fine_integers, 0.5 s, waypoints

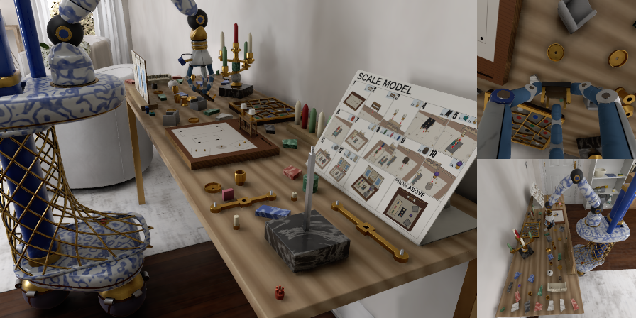R 502 -70 878, 2 -3 -100, 11 99 -3, 42, tips 0 -32 146, 26 16 146, -21 12 145. Base. Camera 56 -1485 1231, 35 84 -40, 92 -39 0
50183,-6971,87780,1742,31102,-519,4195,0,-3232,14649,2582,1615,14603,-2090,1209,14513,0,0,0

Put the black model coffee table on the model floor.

50187,-7029,87953,1739,31157,-550,2741,0,-2825,14549,2281,1015,14502,-2054,1167,14499,8,7,0
